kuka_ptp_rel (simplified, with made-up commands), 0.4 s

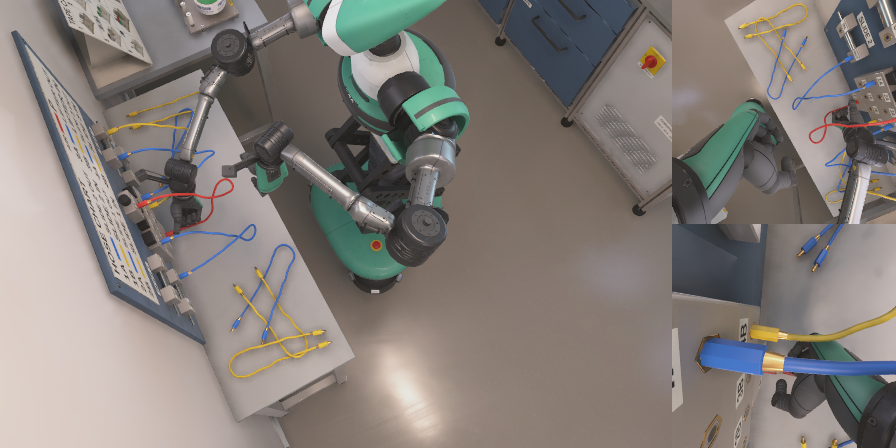R joints 86 11 -100 53 -95 55 -15, 672 7 859, 51 65 -56, -18 -55 -81, 12, tips 17 28 107, 17 66 107, 6 44 74, -10 40 66, -22 39 58. L joints 121 52 -93 118 -73 83 -15, 434 73 1128, 22 -75 -63, 0 -65 76, 14, tips 17 -26 106, 17 -67 107, 7 -43 75, -10 -41 66, -21 -39 59. Torso joints 267. Base. Camera 498 672 2209, -15 -33 -93, -88 48 -2

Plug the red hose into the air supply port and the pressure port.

R: PTP_REL {A1 5.76, A2 10.97, A3 -2.26, A4 24.87, A5 -5.25, A6 2.70, A7 15.35}
R: GRIP(14.7)
R: SET_thumb({thumb_x 0.2, thumb_y -2.7, thumb_z 0.0})
R: SET_index({index_x 0.4, index_y 0.8, index_z -0.1})
R: SET_ring({ring_x 0.1, ring_y 0.2, ring_z -0.9})
L: PTP_REL {A1 -0.01, A2 0.09, A3 0.00, A4 0.03, A5 0.00, A6 -0.01, A7 -0.06}
L: GRIP(13.7)
